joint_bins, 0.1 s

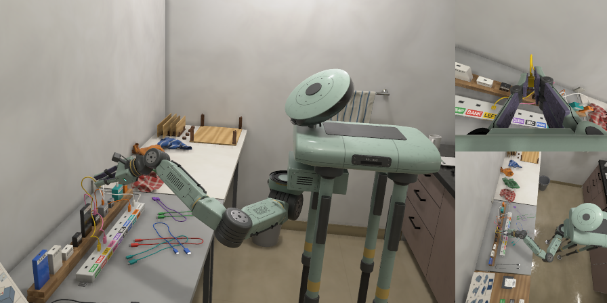R joints -68 95 67 103 -69 -56 118, 891 116 1110, 89 -12 -45, 9 -90 43, 11. Torso joints 618. Base. Camera 281 1556 1734, 10 -94 -31, -99 -12 4

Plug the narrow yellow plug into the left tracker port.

129 120 134 122 143 142 131 0 130 128 128 128
